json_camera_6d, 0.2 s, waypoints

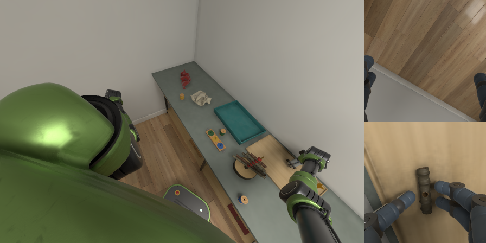R 752 284 828, -3 57 82, -93 28 -23, 25, tips 0 -22 146, 12 21 147, -12 20 146. L -486 8 943, 0 57 82, -53 70 -48, 126, tips 0 75 145, 12 -74 147, -12 -74 147. Base. Camera 876, 0 -56 -83
{"right": {"position": [0.752, 0.284, 0.828], "rotation": [0.367, 0.769, -0.524, -0.930, 0.284, -0.234], "gripper": 0.025, "thumb": [0.000, -0.022, 0.146], "index": [0.012, 0.021, 0.147], "middle": [-0.012, 0.020, 0.146]}, "left": {"position": [-0.486, 0.008, 0.943], "rotation": [0.848, 0.436, -0.301, -0.529, 0.700, -0.480], "gripper": 0.126, "thumb": [0.000, 0.075, 0.145], "index": [0.012, -0.074, 0.147], "middle": [-0.012, -0.074, 0.147]}, "base": [0.000, 0.000, 0.000]}

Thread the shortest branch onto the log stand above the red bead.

{"right": {"position": [0.752, 0.289, 0.834], "rotation": [0.367, 0.768, -0.524, -0.930, 0.285, -0.234], "gripper": 0.016, "thumb": [0.000, -0.017, 0.146], "index": [0.012, 0.015, 0.147], "middle": [-0.012, 0.015, 0.146]}, "left": {"position": [-0.486, 0.008, 0.943], "rotation": [0.849, 0.436, -0.300, -0.529, 0.700, -0.479], "gripper": 0.126, "thumb": [0.000, 0.075, 0.145], "index": [0.012, -0.074, 0.147], "middle": [-0.012, -0.074, 0.147]}, "base": [0.000, 0.000, 0.000]}
